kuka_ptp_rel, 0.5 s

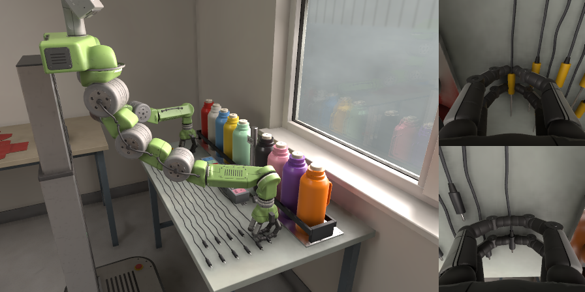R joints 30 25 23 40 34 -106 5, 539 -457 -5, 0 0 -100, 100 -1 0, 0, tips 18 -5 129, 18 3 128, -18 10 128, -18 -11 128. L joints 20 6 60 19 32 -102 11, 540 365 14, 0 0 -100, -100 2 0, 2, tips 18 8 146, 18 -9 146, -18 -13 146, -18 12 146. Torso joints 686. Base. Camera -21 -1279 791, 39 83 -39, 91 -42 -1

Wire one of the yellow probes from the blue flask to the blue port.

R: PTP_REL {A1 0.03, A2 -3.45, A3 5.99, A4 2.05, A5 5.12, A6 -6.89, A7 4.23}
L: PTP_REL {A1 0.34, A2 -2.77, A3 6.54, A4 0.03, A5 3.89, A6 -4.76, A7 2.30}
L: GRIP(0.0)
